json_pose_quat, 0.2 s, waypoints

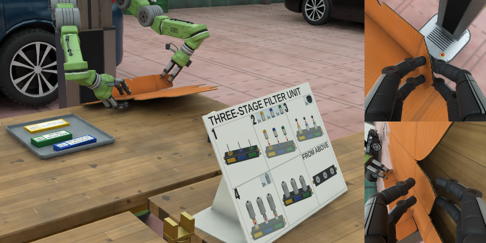R 541 -162 47, -16 81 -56, 40 -47 -79, 32, tips 19 -24 147, 18 24 147, -18 24 146, -18 -24 147. L 354 162 40, -36 -43 -83, -67 74 -9, 0, tips 18 8 146, 18 -6 146, -18 -6 146, -18 8 147. Base. Camera 2145 -1054 602, -76 56 -33, 58 81 3
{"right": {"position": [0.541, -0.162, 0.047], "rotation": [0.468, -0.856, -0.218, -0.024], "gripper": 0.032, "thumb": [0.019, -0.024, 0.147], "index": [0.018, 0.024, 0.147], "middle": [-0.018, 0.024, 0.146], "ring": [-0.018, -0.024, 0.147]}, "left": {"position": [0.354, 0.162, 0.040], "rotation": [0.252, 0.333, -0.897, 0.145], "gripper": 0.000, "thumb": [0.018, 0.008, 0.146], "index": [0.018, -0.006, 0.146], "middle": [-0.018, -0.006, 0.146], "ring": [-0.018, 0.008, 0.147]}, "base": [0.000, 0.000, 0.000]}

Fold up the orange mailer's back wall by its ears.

{"right": {"position": [0.542, -0.162, 0.047], "rotation": [0.483, -0.848, -0.217, -0.020], "gripper": 0.021, "thumb": [0.019, -0.018, 0.147], "index": [0.018, 0.018, 0.147], "middle": [-0.018, 0.020, 0.146], "ring": [-0.018, -0.019, 0.147]}, "left": {"position": [0.355, 0.162, 0.039], "rotation": [0.251, 0.335, -0.897, 0.143], "thumb": [0.018, -0.009, 0.136], "index": [0.018, 0.011, 0.139], "middle": [-0.018, 0.014, 0.136], "ring": [-0.018, -0.016, 0.133]}}
